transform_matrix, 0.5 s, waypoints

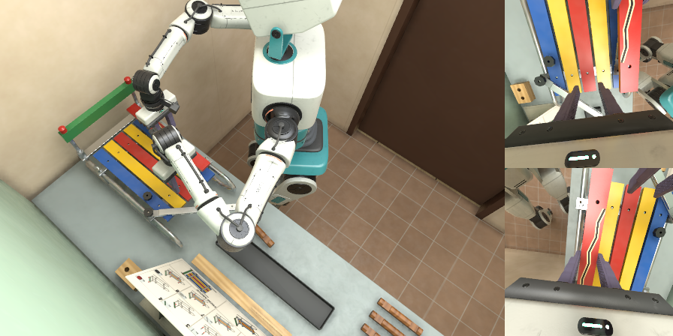R 427 147 188, -7 5 -100, 59 81 0, 39. L 351 318 185, 0 0 -100, -58 -81 0, 46. Base. Camera 102 820 1255, 2 -47 -88, -100 -7 2
right matrix: -0.804 0.590 -0.070 0.427 0.588 0.808 0.052 0.147 0.087 0.000 -0.996 0.188; gripper: 0.039
left matrix: 0.814 -0.581 0.002 0.351 -0.581 -0.814 0.000 0.318 0.002 -0.001 -1.000 0.185; gripper: 0.046
base: 0.000 0.000 0.000

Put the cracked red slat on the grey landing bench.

right matrix: -0.469 0.883 -0.039 0.414 0.879 0.470 0.076 0.158 0.086 0.001 -0.996 0.189; gripper: 0.020
left matrix: 0.477 -0.879 -0.004 0.347 -0.879 -0.477 -0.001 0.304 -0.001 0.004 -1.000 0.220; gripper: 0.056
